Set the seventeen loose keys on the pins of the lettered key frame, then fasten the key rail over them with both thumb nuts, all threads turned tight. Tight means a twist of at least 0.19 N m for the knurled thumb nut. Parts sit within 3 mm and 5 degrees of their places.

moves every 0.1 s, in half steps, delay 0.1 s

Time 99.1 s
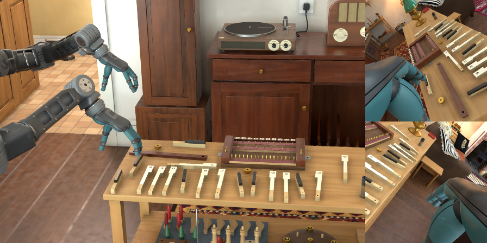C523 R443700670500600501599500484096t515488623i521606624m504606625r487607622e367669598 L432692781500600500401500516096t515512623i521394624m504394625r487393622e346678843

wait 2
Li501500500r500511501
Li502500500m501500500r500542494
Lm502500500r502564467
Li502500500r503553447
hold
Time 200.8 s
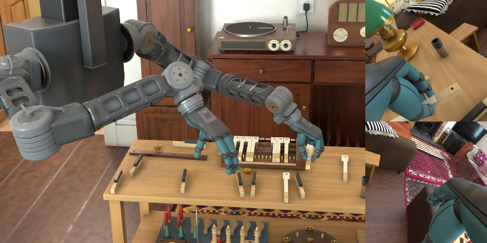C523 R513671585500600501577500436096t515488623i521606624m504606625r487607622e412639562 L596734714501600499402501520008t515465625i525442626m506441625r490458556e503679777

L477502610500494500500
L477502608498494499500
L480504598
L482506582500498500500
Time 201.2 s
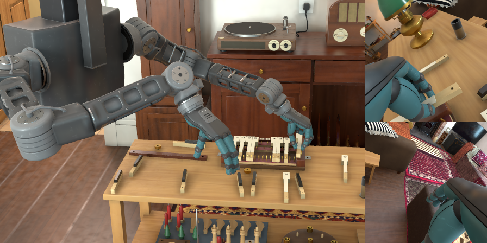C523 R513671585500600501577500436096t515488623i521606624m504606625r487607622e412639562 L592734737502600498401502517008t515465625i525442626m506441625r490458556e493672791

L489514557
L494526529
L498526508
hold
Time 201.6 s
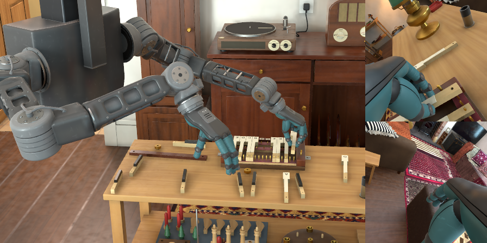C523 R513671585500600501577500436096t515488623i521606624m504606625r487607622e412639562 L590738747502600498401502516008t515465625i525442626m506441625r490458556e487671795

hold
hold
L504504501502494499500
L506506502502492499500
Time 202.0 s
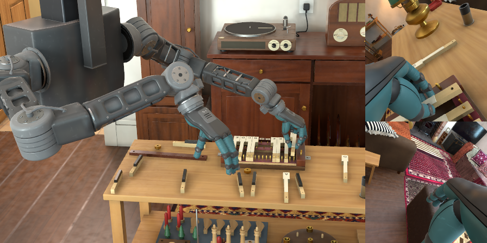C523 R513671585500600501577500436096t515488623i521606624m504606625r487607622e412639562 L590739747502600499401502516008t515465625i525442626m506441625r490458556e487672795

L504506501502494499500
L501504502
L502504501
L500506500
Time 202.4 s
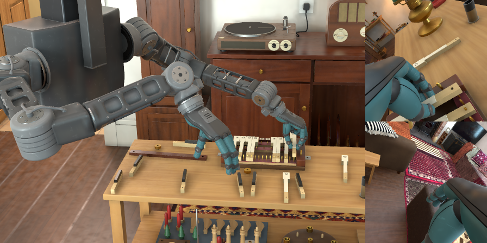C523 R513671585500600501577500436096t515488623i521606624m504606625r487607622e412639562 L590740748503600500401503512008t515465625i525442626m506441625r490458556e487673793

L500506500
L500508500
L500510500
L500510500
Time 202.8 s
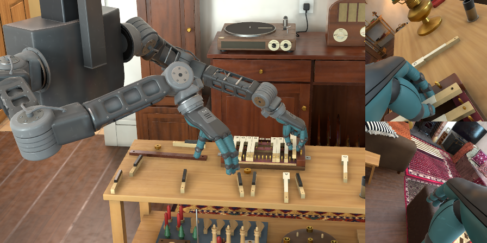C523 R513671585500600501577500436096t515488623i521606624m504606625r487607622e412639562 L590742747503600500401503512008t515465625i525442626m506441625r490458556e487674793

Lt503484495i497509497r500499499
hold
hold
L499502502498498501500
L499502502493498502500
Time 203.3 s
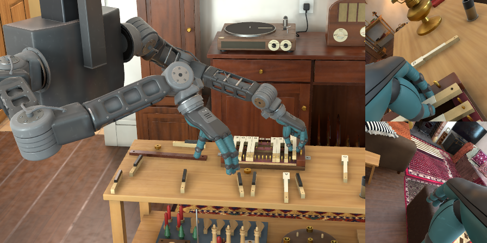C523 R513671585500600501577500436096t515488623i521606624m504606625r487607622e412639562 L590742747503600500401503512008t514465625i523442626m506441625r490457555e487674793

L499502502491498502500
L499502502494500500500t503488496i499507497m500505497
Lt501496499i500502499m500502499
Lt500501500i500499500m500499500
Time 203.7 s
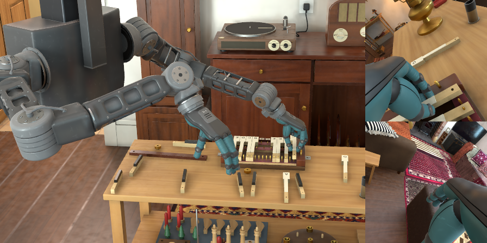C523 R513671585500600501577500436096t515488623i521606624m504606625r487607622e412639562 L590742748502600495401503511008t514465625i523442626m506441625r490457555e486674793

Lt500503500i500497500m500497500
Lt500504499i500494500m500494500
Lt501504499i500494500m500493500r500502504
L500500500t501503500i500494500m500494501r500503506
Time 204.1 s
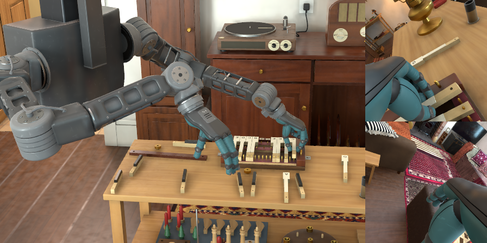C523 R513671585500600501577500436096t515488623i521606624m504606625r487607622e412639562 L590743748502600495401503511013t514468625i523440625m506439625r490457555e486674793

Lt501501500m500496501r500503507
Lt500499500i500498500r500501506
Li500501500r500500505
Li500502500m501498501
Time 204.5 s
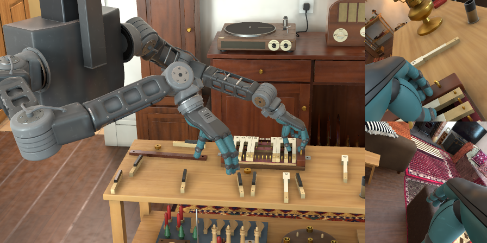C523 R513671585500600501577500436096t515488623i521606624m504606625r487607622e412639562 L590743748502600495401503511021t515471624i523434625m506434625r490460563e486674793

hold
Lm501499501
L500498500
L500484500
L505468495t500501500i500499500m500499500
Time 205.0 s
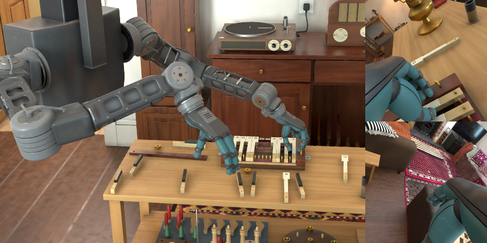C523 R513671585500600501577500436096t515488623i521606624m504606625r487607622e412639562 L590742748502600495401503511020t515470624i523436625m507433626r490460566e486674793

L528456481499502502500m499502500
L553458465501504502500
L575470452502506501500
L582486448502508501500m500501499
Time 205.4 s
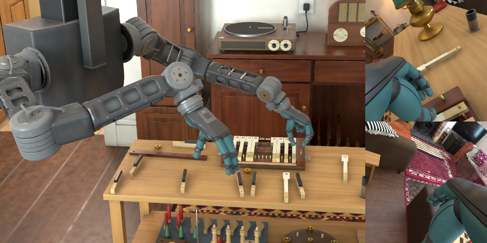C523 R513671585500600501577500436096t515488623i521606624m504606625r487607622e412639562 L597734743501600496401501513020t515471624i523435625m506435626r490460566e496671790

L582496448504508501500
L582498448504508499500
L585500444504508499500
L585506444502508499500
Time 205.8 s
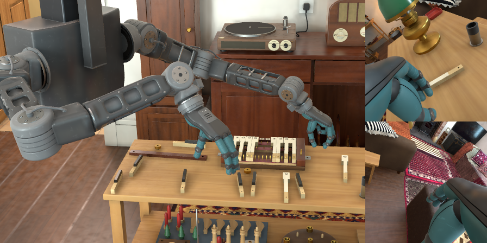C523 R513671585500600501577500436096t515488623i521606624m504606625r487607622e412639562 L612733733500600498402500518020t515471624i523435625m506435625r490460566e508672779

L576520448502506499500
L561536456502504499500
L539540471
L518536486
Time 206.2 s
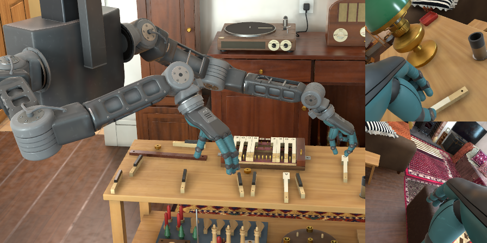C523 R513671585500600501577500436096t515488623i521606624m504606625r487607622e412639562 L629739722499600500403499523020t515471624i523435625m506435625r490460566e521675754

L504524499
hold
L500502500
hold
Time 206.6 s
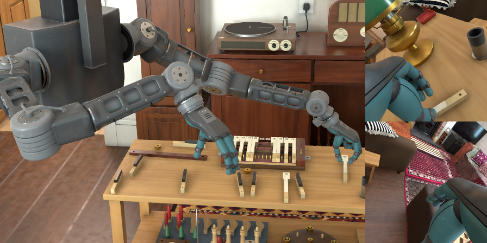C523 R513671585500600501577500436096t515488623i521606624m504606625r487607622e412639562 L630743721500600500403500523020t515471624i523435625m506435625r490460566e522675752

L500502500
L501518498
L502536494
L502546492
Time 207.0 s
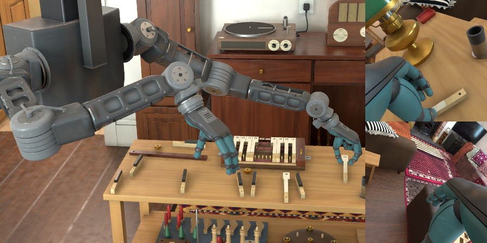C523 R513671585500600501577500436096t515488623i521606624m504606625r487607622e412639562 L630745721500600500403500523020t515471624i523435625m506435625r490460566e522676751

L501542496t500495500i500505500m500504500
L500528500
L499514502i500505500m500504500
L502504501t500496500i500505500m500504500
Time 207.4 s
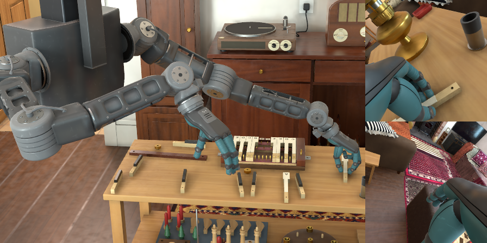C523 R513671585500600501577500436096t515488623i521606624m504606625r487607622e412639562 L630752720500600500403500523013t515467624i523439625m506439625r490460566e523676745

Lt500496500i500505500m500504500
Lt500501500i500500499m500504500
Lt500498499i500502499m500501500
Lt501492498i500504499m500502499
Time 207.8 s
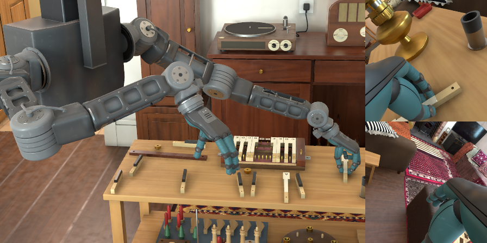C523 R513671585500600501577500436096t515488623i521606624m504606625r487607622e412639562 L630753720500600500403500523010t515467625i524441625m506442625r490460566e523676744

Lt501486496i499507499m500503498r500500497
L500498500t502483495i499508498m500506497
L500482500i498508497r500500497
L498460501i498509497m499507497r500500497
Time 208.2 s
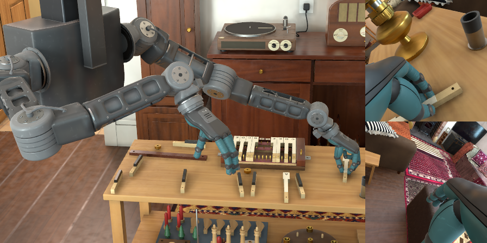C523 R513671585500600501577500436096t515488623i521606624m504606625r487607622e412639562 L630752720500600500403500523008t515465624i524442626m507441625r490460563e523676744

L488432507
L471416517500498500500r500500497
L442428530
L417452540498496499500r500499497e445478628
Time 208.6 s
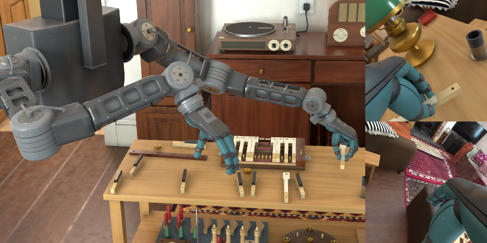C523 R513670585500600501577500436096t515488623i521606624m504606625r487607622e412639562 L627738723501600500402501522007t515465625i524443626m506442625r490460560e520676756

L405478545e443460626
L406494543499498502500e446450608
L411502538499498502500r500499498e442464584
L412502536498496501500e427498563
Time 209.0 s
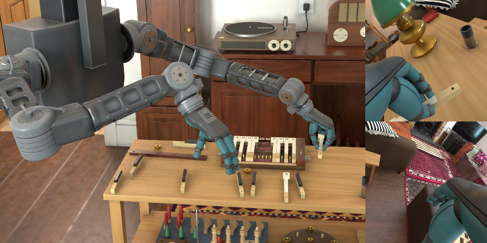C523 R513671585500600501577500436096t515488623i521606624m504606625r487607622e412639562 L608733731501600500402501520007t515465625i524443626m506442625r490459558e509669781

L408502542e415516554
L402502548500496500500
L400500550500496500500
L397500551500496500500
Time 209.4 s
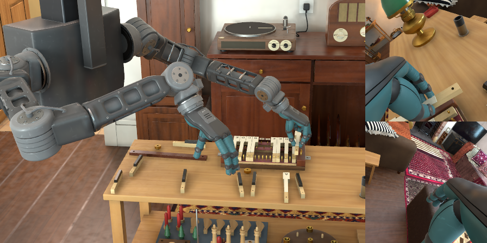C523 R513671585500600501577500436096t515488623i521606624m504606625r487607622e411639562 L589733740502600499402502517007t515465625i524443626m506442625r490458556e492670793

L400502550500496500500
L412504543
L433510532
L464522519
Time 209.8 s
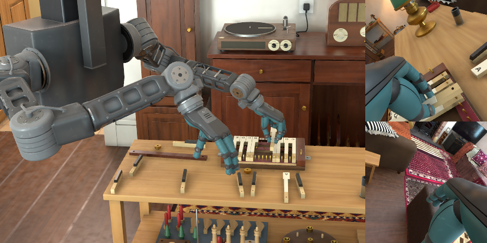C523 R513671585500600501577500436096t515488623i521606624m504606625r487607622e412639562 L569734750503600499401503515007t515465625i524443626m506442625r490458556e469672800

L486528507
L496520501
hold
hold
